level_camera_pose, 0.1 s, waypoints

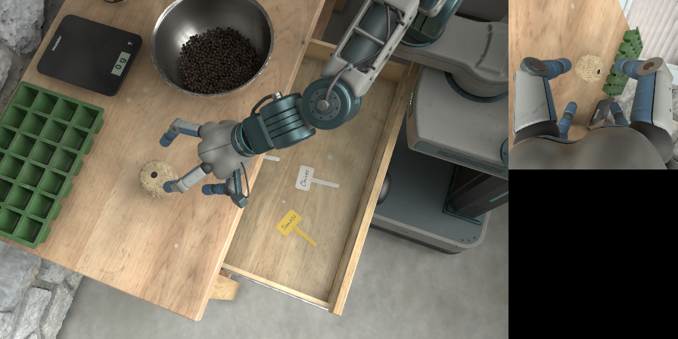R -190 826 256, -73 68 -4, -55 -56 62, 103, tips 0 -61 157, 61 0 157, 0 61 157, -61 0 157. Camera 1112, -7 96 28, 100 8 0
R452707314427568496445444562103t500500500i500500500m500500500r500500500

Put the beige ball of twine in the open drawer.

R446709315426567492444447564104m500501499r499500500
